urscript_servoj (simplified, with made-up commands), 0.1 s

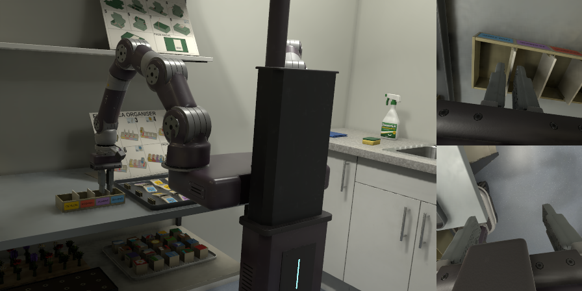R joints 40 21 29 104 0 26 -39, 332 -413 91, 0 0 -100, -1 -100 0, 94. L joints 11 35 23 95 0 27 -11, 448 262 50, -1 0 -100, 0 100 0, 16. Torso joints 696. Base. Camera -887 774 475, 79 -58 -18, -58 -81 5
right: servoj([0.6895, 0.3624, 0.5113, 1.8116, -0.0026, 0.4571, -0.6813])
right: rq_move(0)
left: servoj([0.1892, 0.6142, 0.4101, 1.6588, 0.0008, 0.4683, -0.1887])
left: rq_move(212)
set_torso([0.696])
set_base([0.000, 0.000, 0.0000])

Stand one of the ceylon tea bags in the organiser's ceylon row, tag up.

right: servoj([0.5582, 0.2912, 0.5153, 1.8812, 0.0075, 0.4753, -0.5416])
left: servoj([0.1894, 0.5583, 0.3882, 1.6821, 0.0014, 0.5246, -0.1893])
set_base([0.000, 0.000, 0.0002])
